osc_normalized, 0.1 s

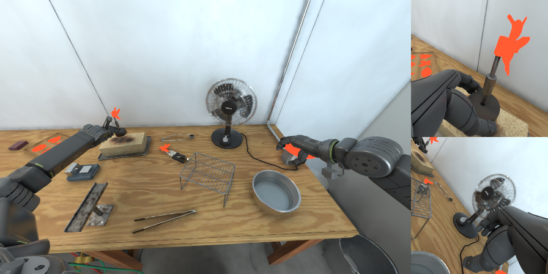R 523 -179 1021, 26 22 -94, 72 60 35, 46, tips 13 10 105, 18 68 105, 3 69 105, -11 69 102, -23 71 92. L 616 604 925, 71 -21 -67, -28 -96 0, 49, tips 13 -8 104, 19 -69 105, 5 -70 105, -8 -35 47, -18 -35 43. Base. Head 13 39. Camera 138 21 1372, 76 17 -63, 22 -98 0

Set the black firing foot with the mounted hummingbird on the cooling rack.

[0.000, 0.000, 0.000, 0.000, 0.000, 0.000, -0.15, 0.000, 0.000, 0.000, 0.000, 0.000, 0.000, 0.000, 0.000, 0.000, 0.000, 0.000, 0.000, 0.000, 0.000, 0.000, 0.000, 0.000, 0.000, 0.000, 0.000, 0.000, 0.15, 0.000, 0.000, 0.000, 0.000, 0.000, 0.000, 0.000, 0.000, 0.000, 0.000, 0.000, 0.000, 0.000, 0.000, 0.000, 0.000, 0.000, 0.000, 0.000, 0.000]
